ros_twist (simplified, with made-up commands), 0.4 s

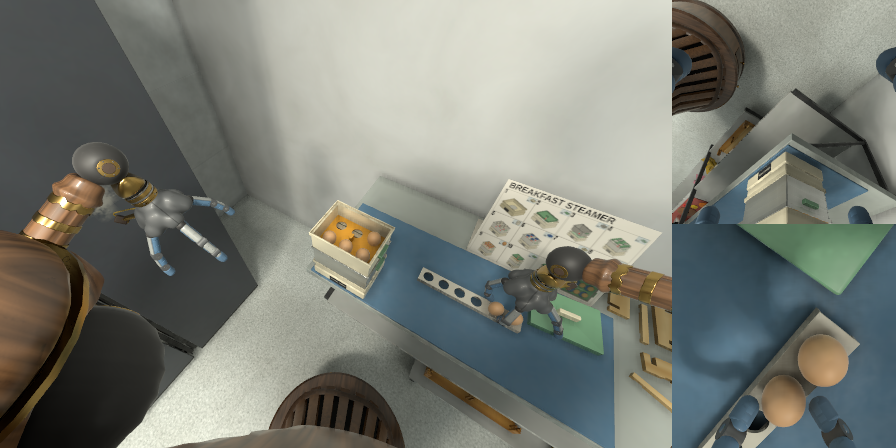R 515 -454 874, 0 -1 -100, -89 46 -1, 169, tips 0 -142 158, 140 0 161, 0 47 179, -47 0 179. L 419 477 1095, 9 -26 -96, 44 88 -20, 195, tips 0 110 179, 110 0 179, 0 -110 179, -110 0 179. Base. Camera 107 17 1692, 59 14 -79, 22 -98 0

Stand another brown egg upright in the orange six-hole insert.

right_twist: {linear: {x: 0.000, y: 0.000, z: 0.000}, angular: {x: 0.00, y: 0.00, z: 0.00}}
right_gripper: {position: 0.166}
right_thumb: {thumb_x: 0.000, thumb_y: 0.000, thumb_z: 0.000}
right_index: {index_x: 0.000, index_y: 0.000, index_z: 0.000}
right_middle: {middle_x: 0.000, middle_y: -0.007, middle_z: 0.002}
right_ring: {ring_x: 0.006, ring_y: 0.000, ring_z: 0.002}
left_twist: {linear: {x: 0.000, y: 0.000, z: 0.000}, angular: {x: 0.00, y: 0.00, z: 0.00}}
left_gripper: {position: 0.195}
left_thumb: {thumb_x: 0.000, thumb_y: 0.000, thumb_z: 0.000}
left_index: {index_x: 0.000, index_y: 0.000, index_z: 0.000}
left_middle: {middle_x: 0.000, middle_y: 0.000, middle_z: 0.000}
left_ring: {ring_x: 0.000, ring_y: 0.000, ring_z: 0.000}
cmd_vel: {linear: {x: 0.000, y: 0.000}, angular: {z: 0.000}}
